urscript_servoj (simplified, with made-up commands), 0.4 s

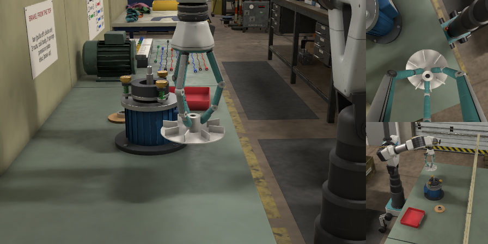R joints 120 8 -115 102 -66 67 140, 397 99 154, 0 -1 -100, -54 84 -1, 24, tips 0 -17 198, 16 9 200, -17 10 200. Torso joints 326. Base. Camera 428 1027 466, -1 -95 -32, -100 1 -1
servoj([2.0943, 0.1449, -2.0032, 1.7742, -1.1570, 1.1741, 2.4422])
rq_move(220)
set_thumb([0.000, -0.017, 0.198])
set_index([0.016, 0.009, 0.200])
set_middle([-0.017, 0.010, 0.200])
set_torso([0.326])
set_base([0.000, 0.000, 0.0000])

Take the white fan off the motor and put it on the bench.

servoj([1.9526, -0.0579, -2.0494, 1.6740, -1.2618, 1.0707, 2.3928])
rq_move(242)
set_thumb([0.000, -0.004, 0.194])
set_index([-0.007, -0.002, 0.190])
set_middle([0.007, -0.001, 0.190])
